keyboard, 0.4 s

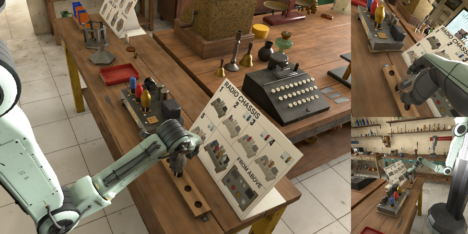R 71 783 682, -1 100 0, 49 0 87, 60, tips 20 16 148, 31 96 150, 8 96 149, -13 48 79. Base. Camera 1683, 5 65 76, 100 -7 0

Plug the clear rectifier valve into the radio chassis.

> x18 thumb 0 11 0 index 0 -10 0 middle 0 -10 0
